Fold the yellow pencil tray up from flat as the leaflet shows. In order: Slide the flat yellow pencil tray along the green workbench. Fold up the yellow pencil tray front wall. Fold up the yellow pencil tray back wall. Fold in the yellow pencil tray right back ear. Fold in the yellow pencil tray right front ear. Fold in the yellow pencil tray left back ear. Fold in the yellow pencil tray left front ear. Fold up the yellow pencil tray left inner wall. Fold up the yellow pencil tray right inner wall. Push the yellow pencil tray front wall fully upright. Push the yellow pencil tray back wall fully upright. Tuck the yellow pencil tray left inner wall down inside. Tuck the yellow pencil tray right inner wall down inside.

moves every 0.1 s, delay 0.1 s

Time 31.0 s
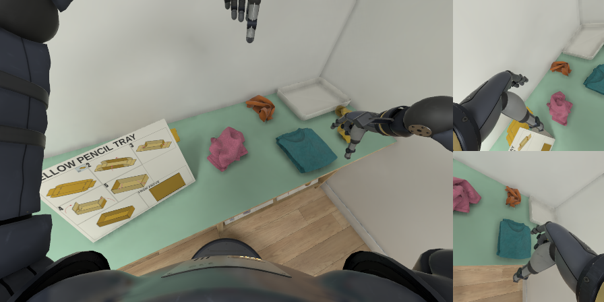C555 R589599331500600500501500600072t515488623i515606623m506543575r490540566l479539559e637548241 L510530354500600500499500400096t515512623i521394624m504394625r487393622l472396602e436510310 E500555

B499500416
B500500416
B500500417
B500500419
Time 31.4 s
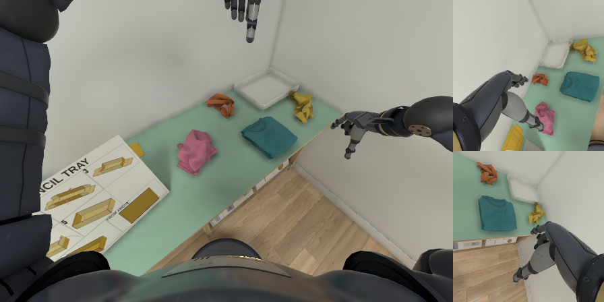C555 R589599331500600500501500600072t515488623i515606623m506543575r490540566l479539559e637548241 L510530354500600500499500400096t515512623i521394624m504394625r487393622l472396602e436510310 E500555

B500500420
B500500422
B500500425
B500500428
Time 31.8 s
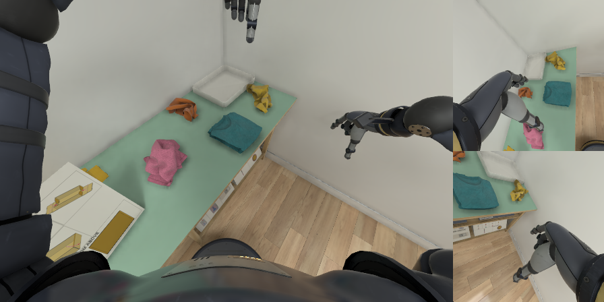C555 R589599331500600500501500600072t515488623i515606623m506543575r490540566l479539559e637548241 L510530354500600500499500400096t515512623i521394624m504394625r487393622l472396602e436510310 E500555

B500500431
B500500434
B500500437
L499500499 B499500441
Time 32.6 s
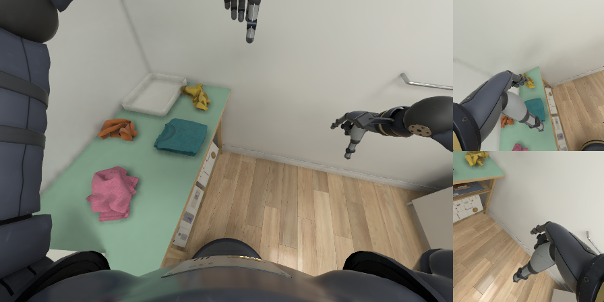C555 R589599331500600500501500600072t515488623i515606623m506543575r490540566l479539559e637548241 L510530354500600500499500400096t515512623i521394624m504394625r487393622l472396602e436510310 E500555

B500500464
B500500469
R499500500 B500500475
B500500481
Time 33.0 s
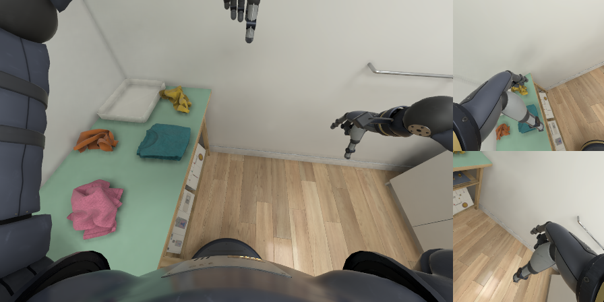C555 R589599331500600500501500600072t515488623i515606623m506543575r490540566l479539559e637549241 L510530354500600500499500400096t515512623i521394624m504394625r487393622l472396602e436510310 E500555

B500500486
R498499501 L498500501 B500500491
hold
L499500500 B496500498
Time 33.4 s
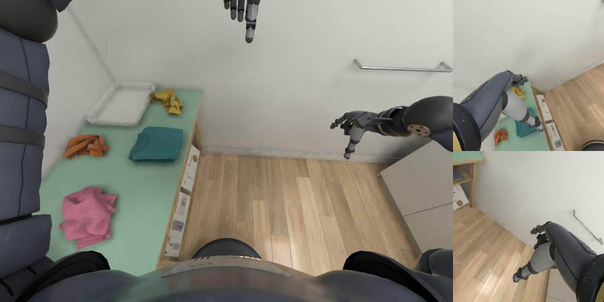C555 R589599331500600500501500600072t515488623i515606623m506543575r490540566l479539559e637549241 L510530354500600500499500400096t515512623i521394624m504394625r487393622l472396602e436510310 E500555

B488500497
B479500494
B471500492
B463500489
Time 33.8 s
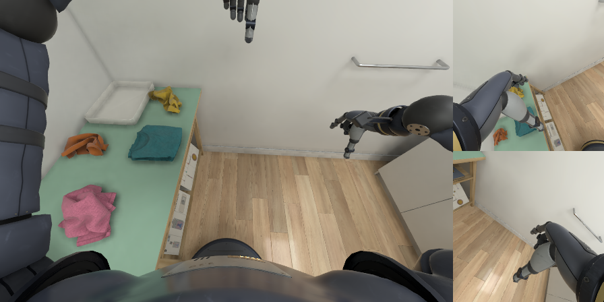C555 R589599331500600499501501600072t515488623i515606623m506543575r490540566l479539559e637549240 L510531354500600499499499400096t515512623i521394624m504394625r487393622l472396602e436510309 E500555

R500499497 B456500487
B450500484
B445501483
B440501482
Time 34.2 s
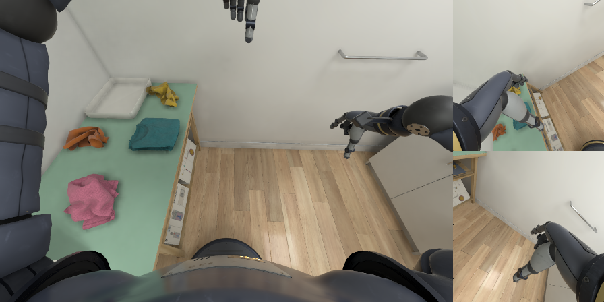C555 R588599331500600500501500600072t515488623i515606623m506543575r490540566l479539559e637549241 L510531354500600500499500400096t515512623i521394624m504394625r487393622l472396602e436510310 E500555

B436501483
B433501482
B431501481
B431501481
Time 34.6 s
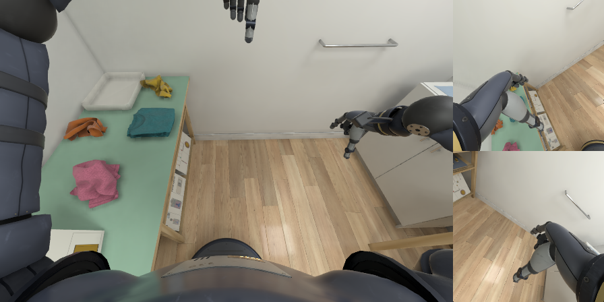C555 R588599331500600500501500600072t515488623i515606623m506543575r490540566l479539559e637549241 L510530354500600500499500400096t515512623i521394624m504394625r487393622l472396602e435510310 E500555

B432501481
R500500500 L500500500 B433501481
B436501482
L499500500 B440501483
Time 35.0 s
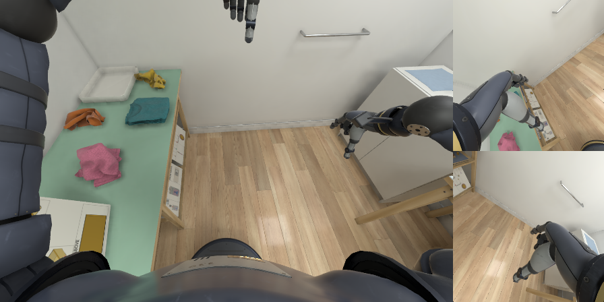C555 R589599331500600500501500600072t515488623i515606623m506543575r490540566l479539559e637549241 L510530354500600500499500400096t515512623i521394624m504394625r487393622l472396602e435510310 E500555

B445501485
B450501487
B456501489
B464501491
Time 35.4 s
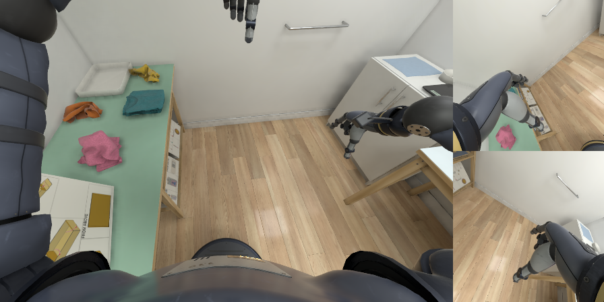C555 R589599331500600500501500600072t515488623i515606623m506543575r490540566l479539559e637549242 L510530354500600500499500400096t515512623i521394624m504394625r487393622l472396602e435510311 E500555

B472500493
B480500496
B488500497
hold
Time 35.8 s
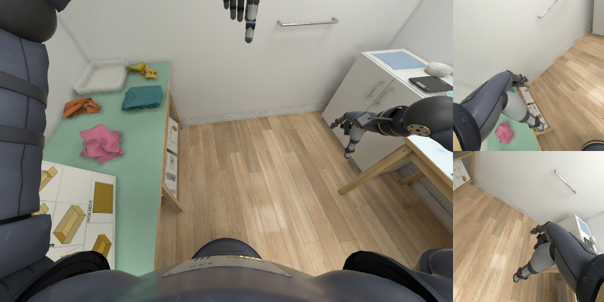C555 R589599331500600500501500600072t515488623i515606623m506543575r490540566l479539559e637549242 L510530354500600500499500400096t515512623i521394624m504394625r487393622l472396602e435510311 E500555

B499500506
B499500517
B499500528
R498499500500499500500 L497499499 B498500537
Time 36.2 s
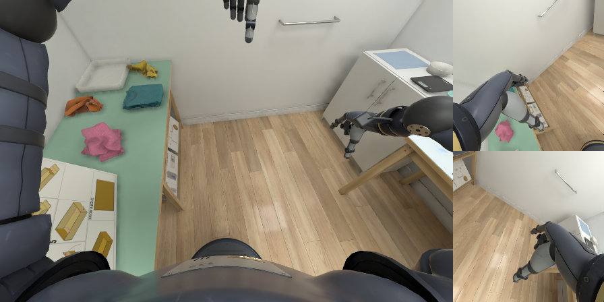C555 R588599331500600500501500600072t515488623i515606623m506543575r490540566l479539559e636549241 L509530354500600500499500400096t515512623i521394624m504394625r487393622l472396602e435510310 E500555

B497500545
L498500500 B497500553
R499500500 B496500560
L499500500 B496500566
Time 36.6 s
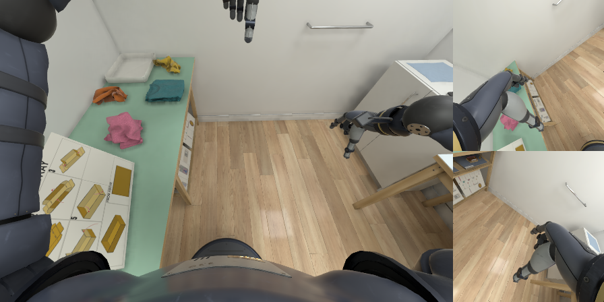C555 R588599331500600500500500600072t515488623i515606623m506543575r490540566l479539559e637549241 L509530354500600500499500400096t515512623i521394624m504394625r487393622l472396602e435510310 E500555

R498499500 B496500571
B495500575
B495500577
B495500579
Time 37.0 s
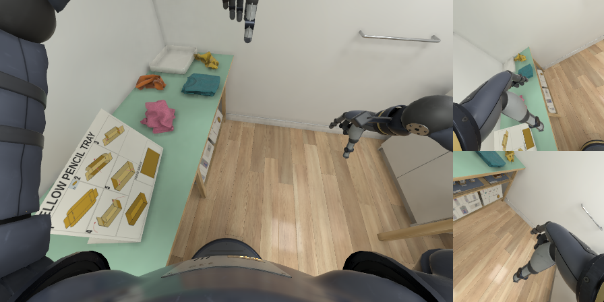C555 R588599331500600500500500600072t515488623i515606623m506543575r490540566l479539559e637549242 L509530354500600500499500400096t515512623i521394624m504394625r487393622l472396602e435510310 E500555

B495500579
B495500577
L499500500 B495500575
B495500571
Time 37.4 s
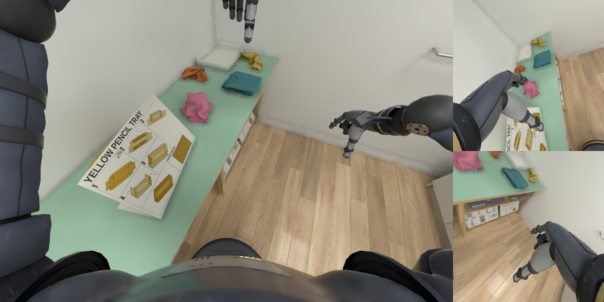C555 R588599331500600500500500600072t515488623i515606623m506543575r490540566l479539559e637549242 L509530354500600500499500400096t515512623i521394624m504394625r487393622l472396602e435510310 E500555

B496500566
B496500559
L501500499 B497500552
R501500499 B497500544
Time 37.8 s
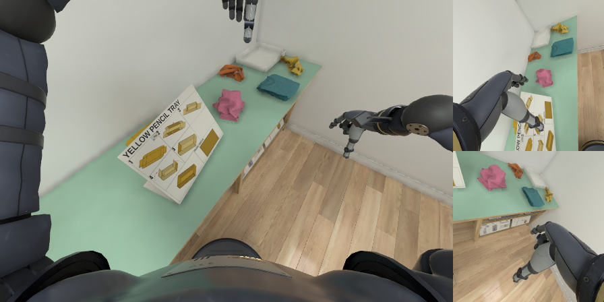C555 R588599331500600500500500600072t515488623i515606623m506543575r490540566l479539559e637549242 L509530354500600500499500400096t515512623i521394624m504394625r487393622l472396602e435510310 E500555

B498500535
R501500499 L502499500 B498500526
B499500516
R502500499 L502500499
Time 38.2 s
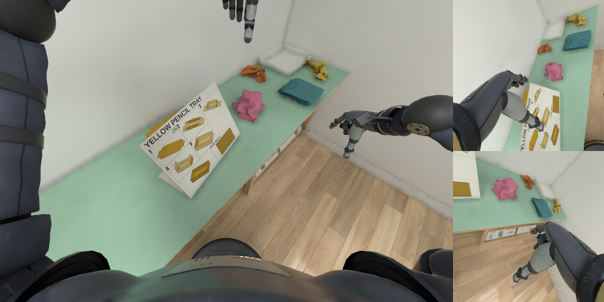C555 R588599331500600500500500600072t515488623i515606623m506543575r490540566l479539559e637549242 L509530354500600500499500400096t515512623i521394624m504394625r487393622l472396602e436510310 E500555

hold
L501500500
hold
hold
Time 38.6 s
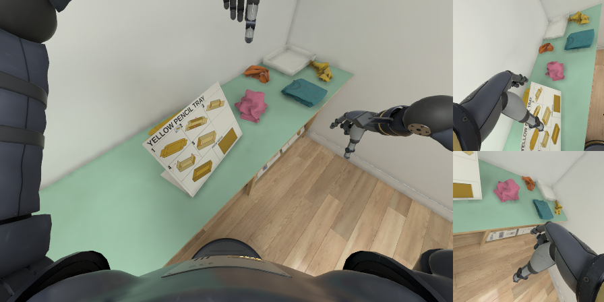C555 R589599331500600500500500600072t515488623i515606623m506543575r490540566l479539559e637549241 L510530354500600500499500400096t515512623i521394624m504394625r487393622l472396602e435510310 E500555

hold
hold
hold
hold
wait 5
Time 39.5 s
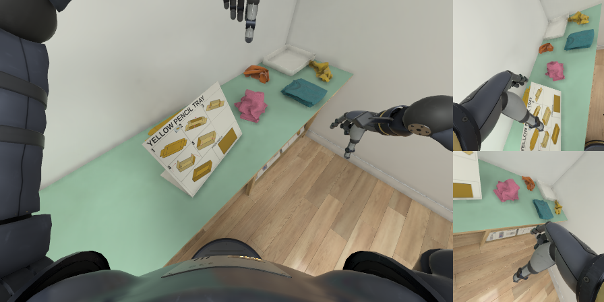C555 R589599331500600500500500600072t515488623i515606623m506543575r490540566l479539559e637549241 L510530354500600500499500400096t515512623i521394624m504394625r487393622l472396602e436510310 E500555

L502501499499500498500
L506503498498501494500
L509504496497501491500e496504502
L512505494495501488500e493503501
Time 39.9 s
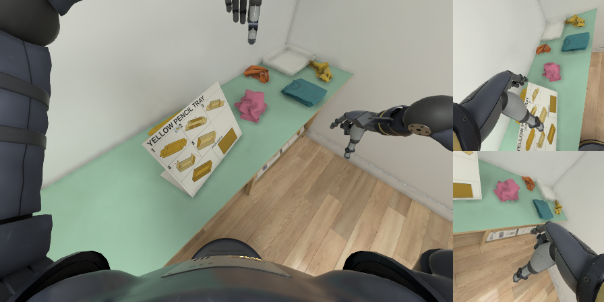C555 R589599331500600500500500600072t515488623i515606623m506543575r490540566l479539559e637549241 L512531353506600498499498400096t515512623i521394624m504394625r487393622l472396602e435511311 E500555

L516505492493501484500e491506502
L519504489491501480500e490509503
L521502487488500477500e488511503
L522498484486499475500e487513504
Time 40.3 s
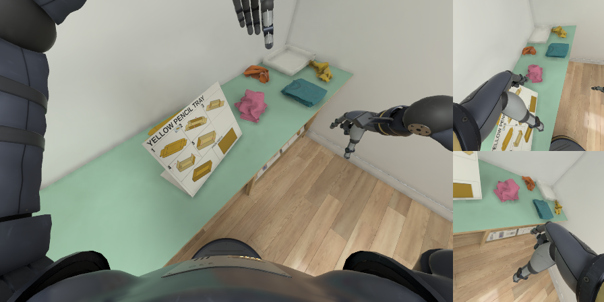C555 R589599331500600500500500600072t515488623i515606623m506543575r490540566l479539559e637549241 L520533349531594486495487401096t515512623i521394624m504394625r487393622l472396602e431514312 E500555

L523494481483498472500e486515504
L522488479479497470500e484516503
L519482478476497468500e482517502
L516475479472496466500e479519501
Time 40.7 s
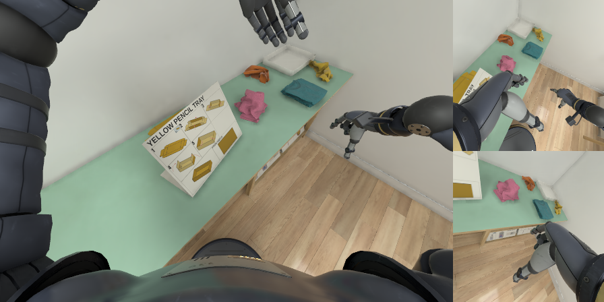C555 R589599331500600500500500600072t515488623i515606623m506543575r490540566l479539559e637549241 L532528339568565464488462408096t515512623i521394624m504394625r487393622l472396602e425520313 E500555

L510468481468494465500e480520501
L503461484464493464500e479521500
L495457490460494464500e479523499
L487454497456495465500e478523497
